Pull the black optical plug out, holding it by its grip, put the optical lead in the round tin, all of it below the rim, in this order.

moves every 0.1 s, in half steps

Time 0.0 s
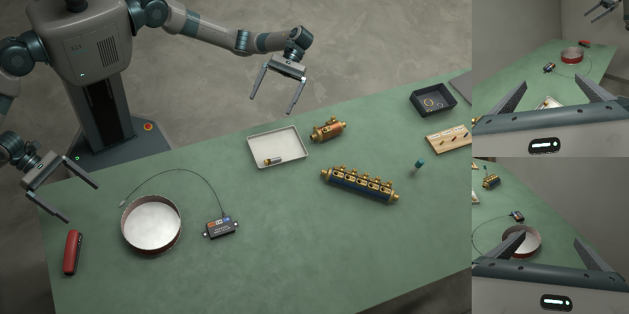C559 R406808386578544454458482411128e295839425 L549810484460542418411502545128e529836584

R498498500 L498498500
L491500489506496501500
L478502473512492502496
L464504454521488503500
L454506441527484505494
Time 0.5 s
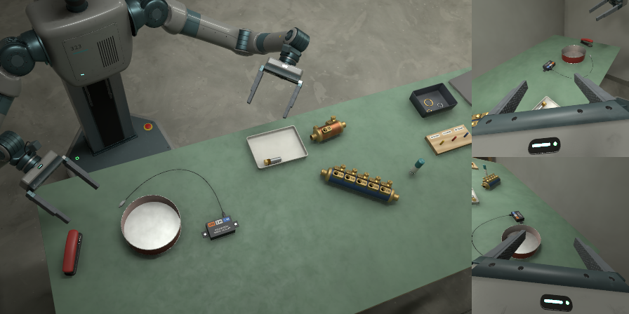C559 R406808386577544454458482411128e295838425 L545811478463548420409497541118e530834584

L449510432531482506500
L446512426533480506489e528468450
L443518421533478506500e525472430
L439524415533476506486e521480413
L436530410533474506500
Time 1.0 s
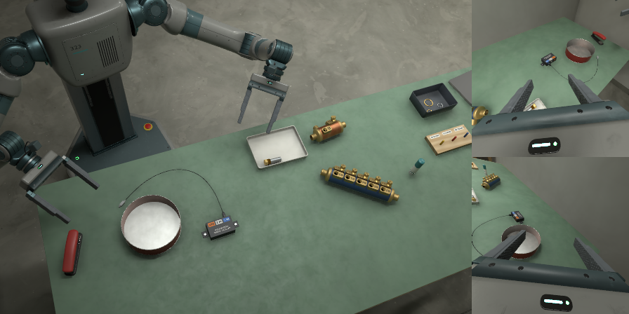C559 R406808386577544454458482411128e295838425 L535815463471564429404485526093e536828573

L433534408533474504484
R496498503 L435540408531474504500
L435544408529474502483
L438550409526474501500
L440554411524474497486e470514377
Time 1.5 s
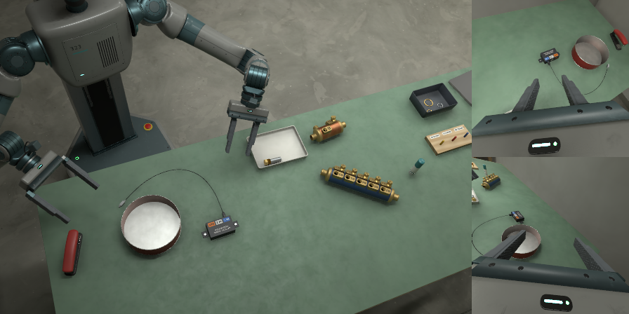C559 R406808386577544454458482411128e294838425 L520825441483580442402479500047e536826548

L444560412522474495500
L448566414519474493490
L453570419515476492500
L460574423511476489500
L467578430506476485500
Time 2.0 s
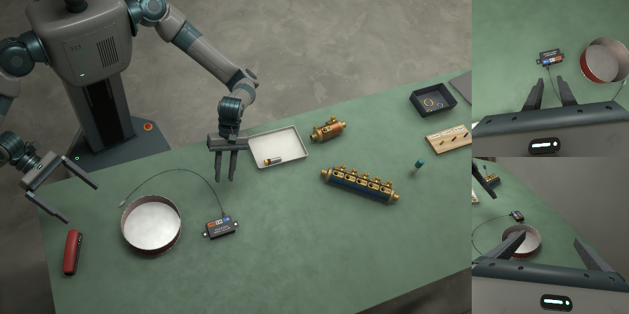C559 R406808386577544454458482411128e294838425 L510840423498587451403486480036e528830526

L476580437502476482500
L485578447499478478500
L495572460495482476497
L501552476493488481500
L503530490
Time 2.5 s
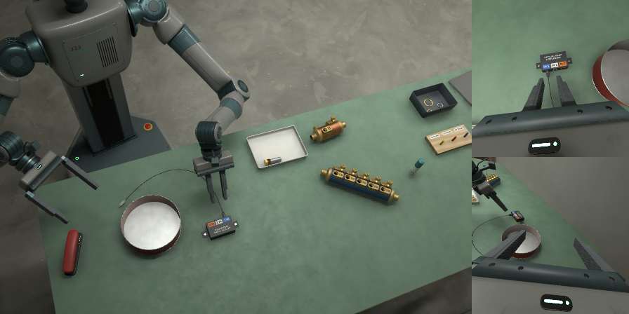C559 R406808386578544455458482411128e294838425 L508855413517585451406500467033e519836518

hold
hold
hold
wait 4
L501496504
L501496506500498500500
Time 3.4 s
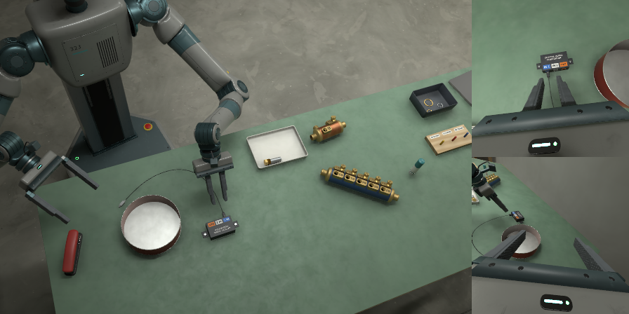C559 R406808386578544455458482411128e294838425 L508856413518585450406500466033e519837519

hold
hold
hold
L507518493
L514538486
L519554479
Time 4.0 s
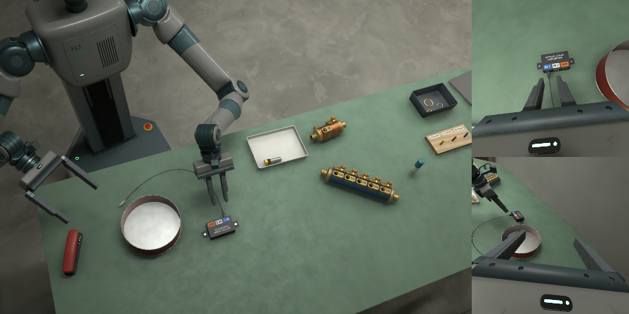C559 R406808386578544455458482411128e294838425 L509859412518585451406500465033e519838519

L519554477
L515548478
L512540482498500500500
L508532485
L507524489
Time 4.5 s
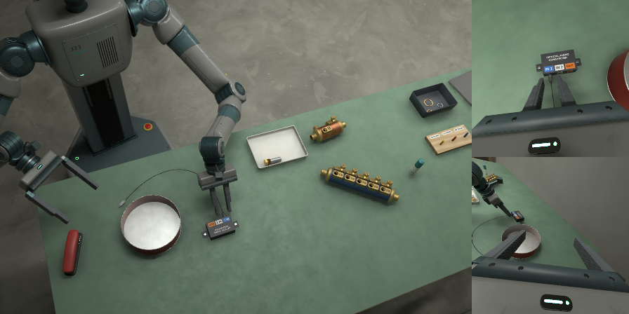C559 R406808386578544455458482411128e294838425 L512869407518585451406500465033e516840519

L503514494
hold
hold
L500498502500500500467
hold
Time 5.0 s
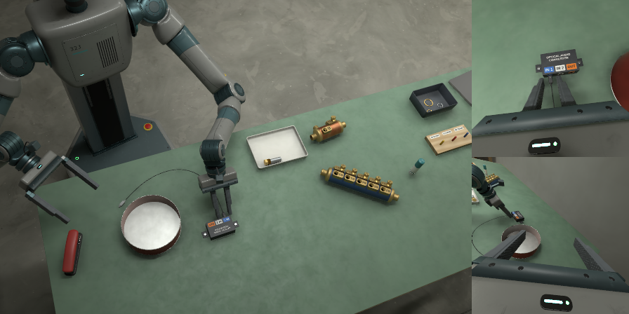C559 R406808386578544455458482411128e294838425 L513871406518585450406500465033e516841519

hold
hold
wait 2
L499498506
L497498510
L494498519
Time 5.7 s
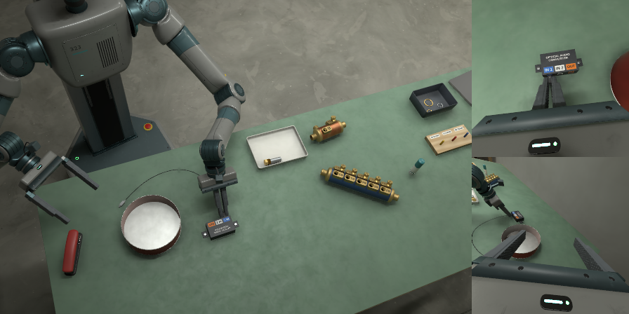C559 R406808385577544455458482411128e294838425 L512871406518585450406500465009e516841519

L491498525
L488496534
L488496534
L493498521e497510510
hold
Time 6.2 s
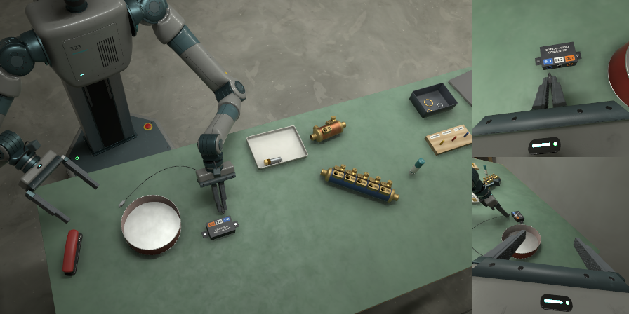C559 R406808386578544455458482411128e294838425 L511871411518585450406500465010e517843523

L499500504
R500498502
hold
hold
L486472498
L471446494
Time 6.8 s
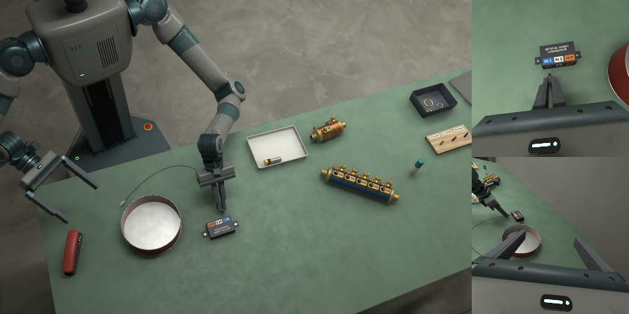C559 R406808386577544454458482411128e294839425 L510870411518585450406500465009e516843523

L456420490498500500500
L448408489498500498500e503458449
L442396485496502499500e513438444
L437390484496502499500e522418441
L431388483496502499500e524406438
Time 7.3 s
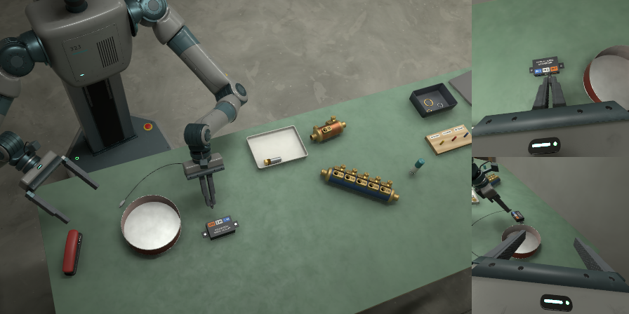C559 R406808386578544454458482411128e294838425 L500853409519584448406500466009e518833512

L427386481494504499500e518400435
L423388480494504499500e512396436
L420388478492504499500e506392435
L416390477492504499500e497390434
L412392475492506499500e489388435
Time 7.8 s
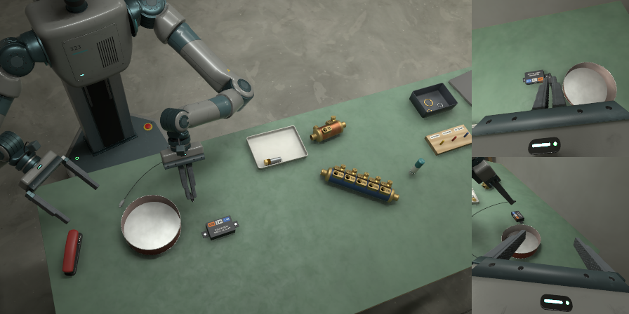C559 R406808386578544454458482411128e294839425 L482827403519580443405500468009e520811498

L408396474492506499500e475394433
L406400474492504499500e469392435
L404402472492504497500e455404433
L401402471492504497500e452398438
Re500498502 L401404471492504499500e444396441
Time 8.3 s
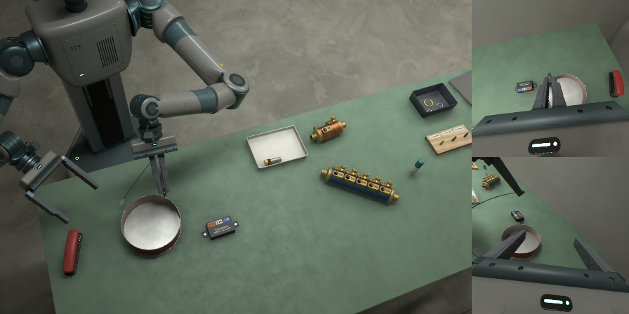C559 R406808386578544454458482411128e294838425 L462806397519576438404500471009e513788484

Re500500498 L403404470492504499500e438404444
L406402472492504499500
L408398472492504497500e427410453
L412394471492504497500e429396463
L416390473492504497500e427398469
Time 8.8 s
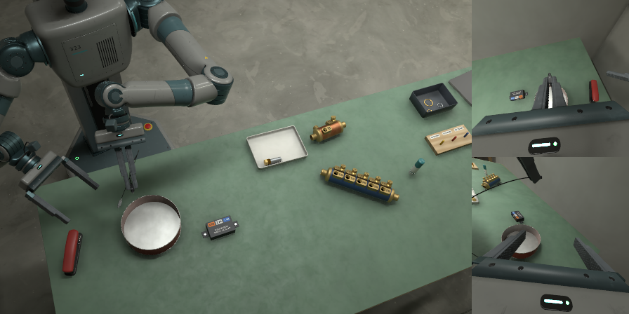C559 R406808386577544454458482411128e294838425 L442785390519572434404500473009e498766473

L426382475494504499500
L438378476494504501500
L459370479
L478366485496502501500
L505362491496502499500
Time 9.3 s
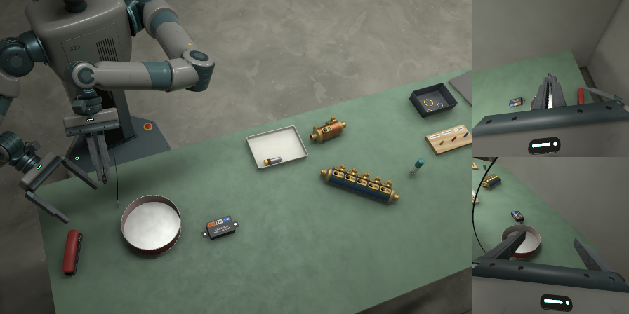C559 R406808386578544454458482411128e294838425 L429759384518570431403500475009e484747470

L528364496
L550370496
L563380490
L570400467
L571426440
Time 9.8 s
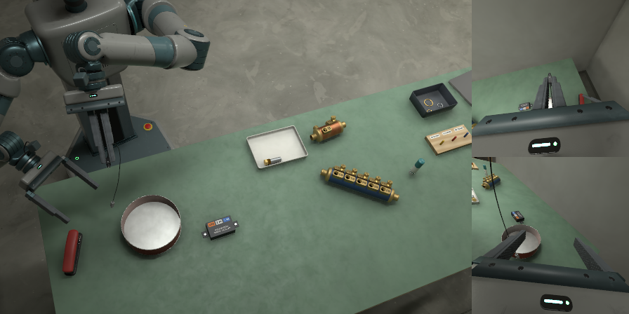C559 R406808386578544454458482411128e294838425 L439732381517570431403500476009e481731475

L557472412
L543514394
L532548389
L528564393
L532572405
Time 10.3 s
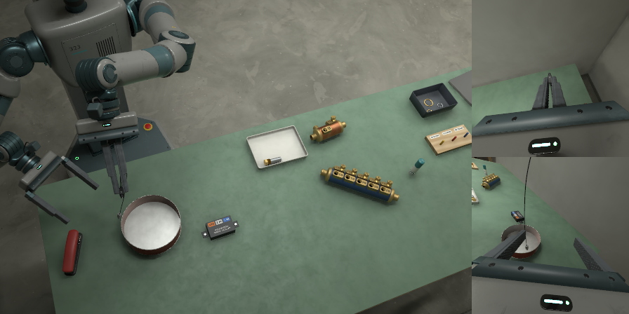C559 R406808386577544454458482411128e294838425 L448733361517570431403500476009e471732470

L533576415
L535574427
L530568438
L521548461
L510524483
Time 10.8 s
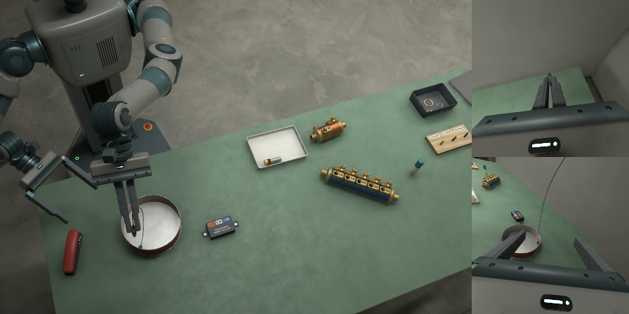C559 R406808386577544454458482411128e294838425 L455749343517570431403500476009e462739465

L504508497
hold
hold
hold
hold
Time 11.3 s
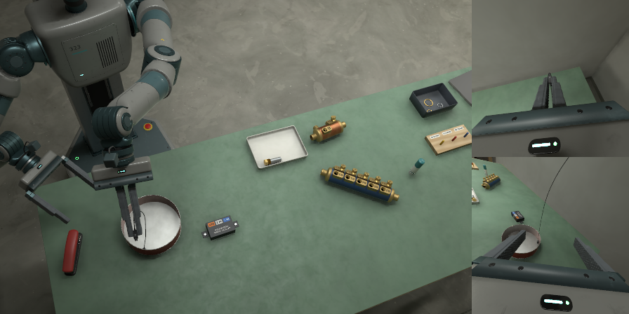C559 R406808386578544455458482411128e294838425 L456750342518569430403500476009e462740465

hold
L499498508
hold
hold
hold
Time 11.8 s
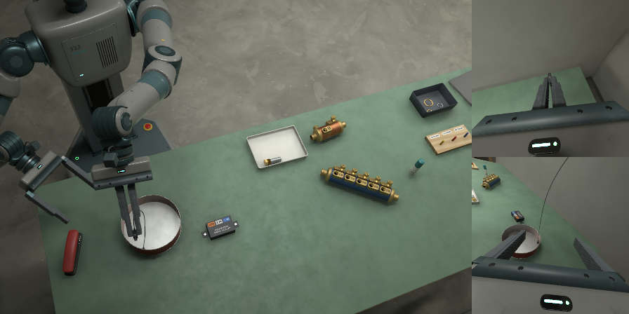C559 R406808386578544455458482411128e294838425 L455750342518569430403500476009e462740465

hold
hold
L485522512500500502500
L470548518501502504500
L459574526e547564490
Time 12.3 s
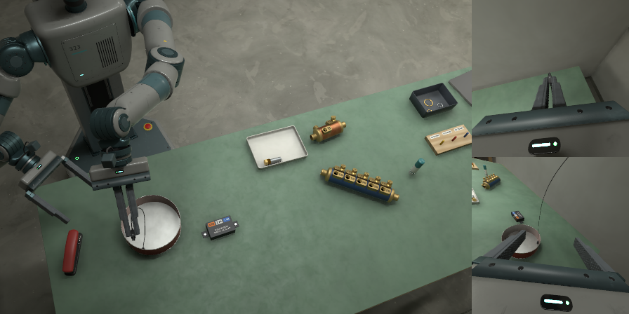C559 R406808386578544455458482411128e294838425 L453753343517569430403500476009e466742464

L455588528501504506500
L451600529503504506500
L451612529505506505500
L461622529506506503500
L473630528506506503500
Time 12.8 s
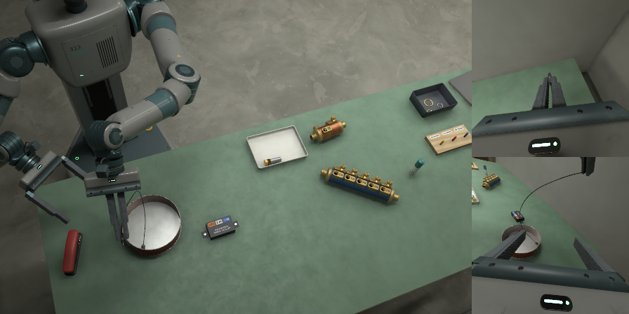C559 R406808386578544455458482411128e294838425 L444773348513571431402497479009e476758463

L497634523508506503500
L516638518508508503500
L534638514508508501500
L544636510508508499500
L549632508508508497500
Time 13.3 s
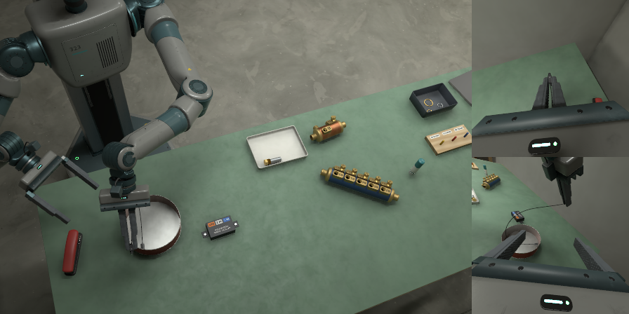C559 R406808386578544455458482411128e294838425 L447805351509575434401498484009e485776465

L551632505507510495500
L553632503505512495500
L553634501503514494500
L551632501499520492500
L540630501495526491500
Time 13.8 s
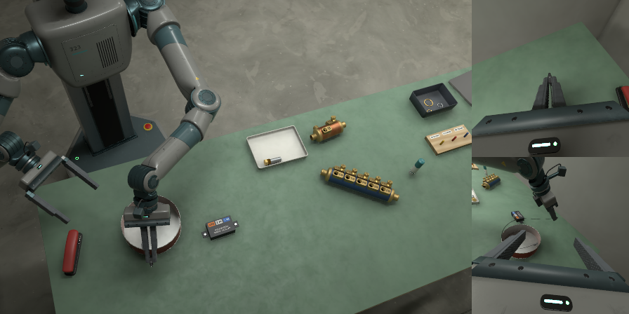C559 R406808386578544455458482411128e294838425 L457834351506577437400502494009e492792470

L518610502487534492500
L490586501481542492500
L462550503475546495500
L438520506471546498500
L420502508470546502500
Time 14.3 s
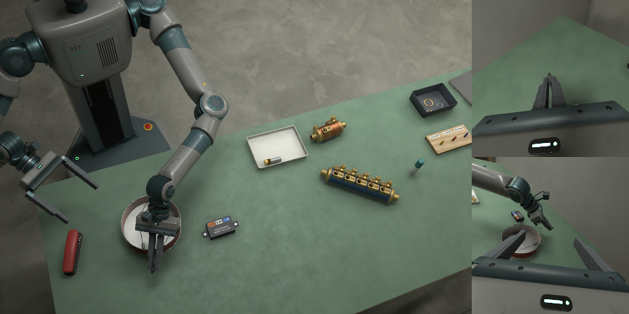C559 R406808386578544455458482411128e294838425 L455852351490568427403509522009e499806477

L412496509469546506500
L409494512471546510500
L411494514473546512500
L423494516477546513500
L436492518479542513500
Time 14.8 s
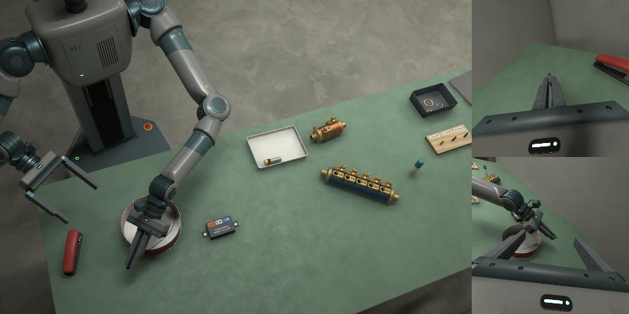C559 R406808386578544455458482411128e294838425 L436852353460551424415511552009e500813481

L456490520483540510500
L473490524487538508500
L487490526491538507500
L511490535497542504500
L538488543500548498500
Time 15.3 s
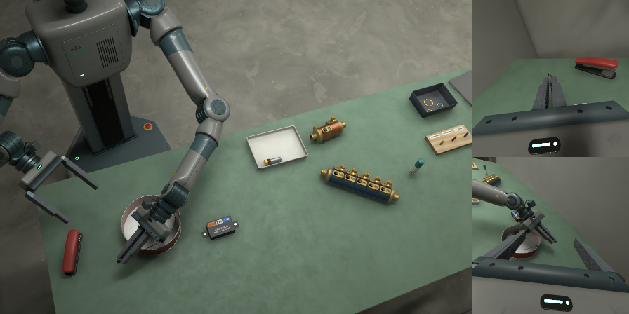C559 R406808386578544455458482411128e294838425 L430851357437543435433511573009e499818482

L566486554503552490500
L577486563504552483500
L567492568503548475500
L547506568500544468500
L521522566495538462500
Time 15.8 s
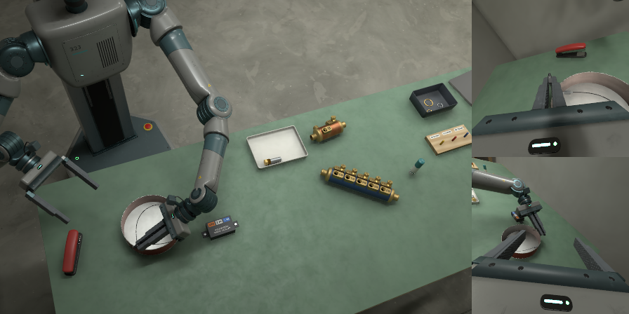C559 R406808386578544455458482411128e294838425 L444850369424553461464517592009e501813481

L498538563491534461500
L477548557487532463500
L467554553486528468500
L462554547486526472500
L461552543485522476500
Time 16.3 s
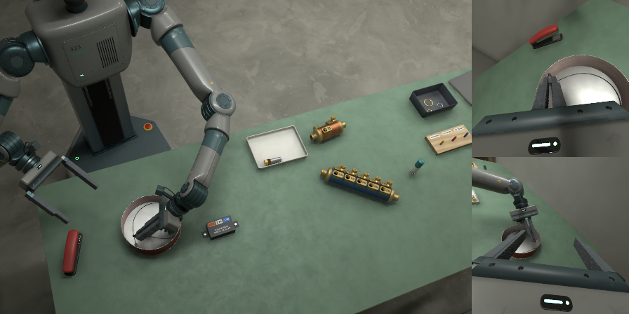C559 R406808386578544455458482411128e294838425 L440860381433569472492531595009e504812483

L464546537485520480500
L468542530486516484500
L477528521491512489500
hold
L497504506
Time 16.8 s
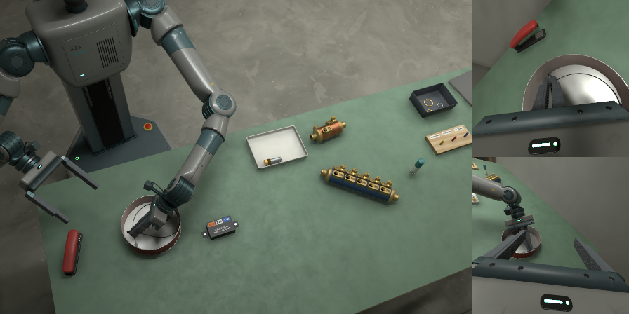C559 R406808386578544455458482411128e294838425 L434868386438574473506539592009e505814485

hold
L501498504
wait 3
L500496502500500498500
hold
L500496500
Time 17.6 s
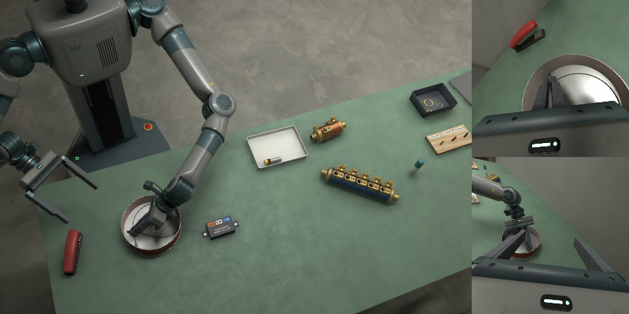C559 R406808386578544455458482411128e294838425 L434868386439574473507539592009e505814484

hold
hold
hold
L501498504500500500513
hold
